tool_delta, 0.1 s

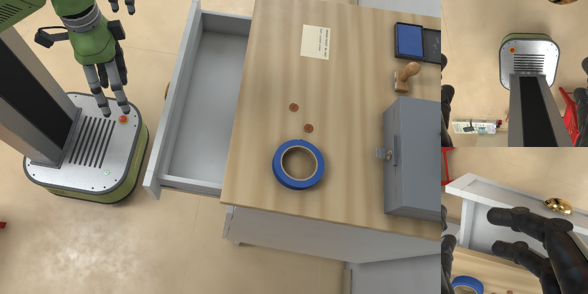R -199 571 376, 7 99 -7, -15 8 99, 42, tips 18 -74 147, 18 -16 133, -18 -16 133, -18 -74 147. L -191 570 631, 0 100 0, -17 0 -99, 126, tips 18 74 147, 18 -74 147, -18 -74 147, -18 74 147. Camera 719, 2 93 37, 100 -2 0

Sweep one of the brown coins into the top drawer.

R466497505507494475498t500500500i500498496m500498496 L500500500
